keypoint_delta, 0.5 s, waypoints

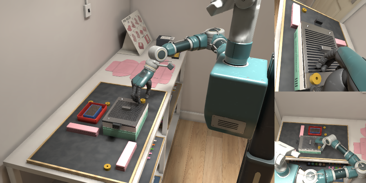R 35 625 1083, 1 100 0, -75 1 -66, 40, tips 15 19 125, 24 74 126, 6 74 125, -10 40 65, -22 39 58. Base. Camera 743, 1 48 88, 100 -2 0

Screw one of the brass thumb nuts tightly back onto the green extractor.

R502503502446500508554499489t500506500i500494500m500495500r500500501l500500502 B500500500
